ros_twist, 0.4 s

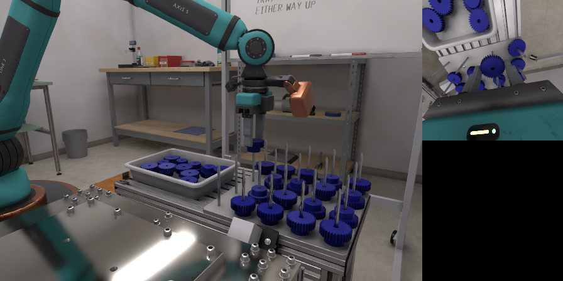R 864 103 118, 0 0 -100, 33 94 0, 50. Camera 960 -615 300, -27 93 -25, 96 28 -1

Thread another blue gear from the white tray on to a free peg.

twist: {linear: {x: 0.000, y: 0.000, z: -0.145}, angular: {x: 0.00, y: 0.00, z: 0.00}}
gripper: {position: 0.042}
